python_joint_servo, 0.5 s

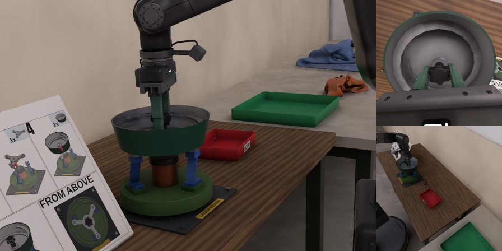R joints -18 31 78 0 71 14, 558 98 181, 0 0 -100, -8 100 0, 39. Torso joints 418. Base. Camera 174 1063 465, 31 -91 -27, -95 -31 -6
arm.servo_j([-0.322, 0.545, 1.364, 0.001, 1.232, 0.239])
arm.gripper.move(0.039)
torso.move(0.418)
base.move(0.000, 0.000, 0.000)

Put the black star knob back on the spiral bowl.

arm.servo_j([-0.322, 0.552, 1.358, 0.000, 1.232, 1.361])
arm.gripper.move(0.029)
